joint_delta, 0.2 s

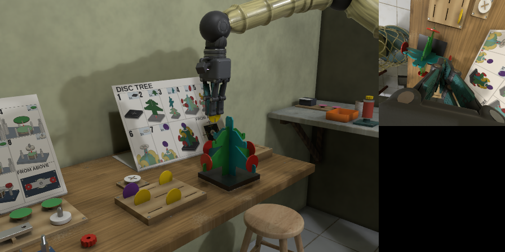R joints 127 14 65 97 -55 -74 -10, 678 111 212, 0 1 -100, 99 -17 0, 2. Torso joints 509. Camera 102 863 411, 65 -72 -25, -75 -66 -2

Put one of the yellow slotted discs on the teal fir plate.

R492505485513493516502498
